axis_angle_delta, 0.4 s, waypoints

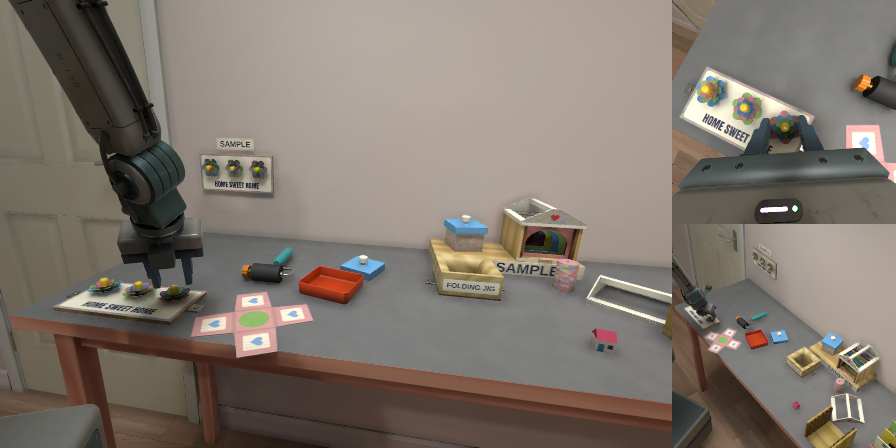R 438 -137 46, 47 5 -88, 11 -99 0, 39. Base. Camera -142 -286 294, 94 -23 -26, -23 -97 2

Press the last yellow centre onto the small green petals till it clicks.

position: 0.5 -0.1 5.4; rotation: 0.79 -0.54 0.30 0.1; gripper: 7.3
base: 0.0 0.0 0.0
